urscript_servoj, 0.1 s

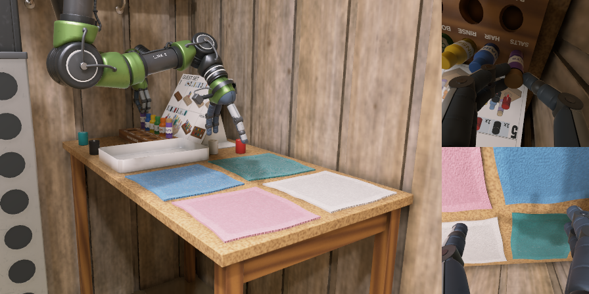R joints -2 -16 118 -40 -93 -90, 399 -280 948, 17 0 -98, 0 100 0, 126, tips 0 -75 146, 12 74 147, -12 74 147. L joints 27 11 86 -32 -79 -110, 498 482 918, 9 -6 -99, -7 100 -7, 14, tips 0 16 145, 12 -15 147, -12 -15 146. Torso joints 763. Base. Camera -261 -1185 1167, 56 80 -22, 82 -58 1
servoj([-0.0396, -0.2713, 2.0532, -0.7056, -1.6215, -1.5650]) # right
rq_move(0) # right
set_thumb([0.000, -0.075, 0.146]) # right
set_index([0.012, 0.074, 0.147]) # right
set_middle([-0.012, 0.074, 0.147]) # right
servoj([0.4715, 0.1845, 1.5044, -0.5522, -1.3751, -1.9160]) # left
rq_move(226) # left
set_thumb([0.000, 0.016, 0.145]) # left
set_index([0.012, -0.015, 0.147]) # left
set_middle([-0.012, -0.015, 0.146]) # left
set_torso([0.763])
set_base([0.000, 0.000, 0.0000])

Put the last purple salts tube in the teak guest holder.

servoj([0.4727, 0.1839, 1.4910, -0.5527, -1.3628, -1.9095]) # left
rq_move(255) # left
set_thumb([0.000, 0.005, 0.142]) # left
set_index([0.012, -0.004, 0.143]) # left
set_middle([-0.012, -0.006, 0.143]) # left
set_base([0.000, 0.000, 0.0001])
